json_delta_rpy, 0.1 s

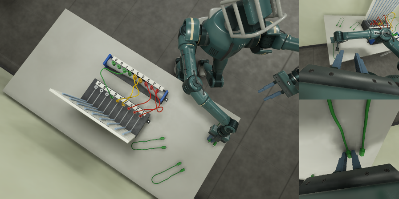R 643 -30 15, 42 -24 -88, 50 86 0, 16. L 402 117 327, 45 -64 -62, -82 -58 0, 34. Base. Camera 567 -411 1187, -13 -1 -99, -5 100 0

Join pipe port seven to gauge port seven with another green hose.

{"right": {"grip": 0.00}}
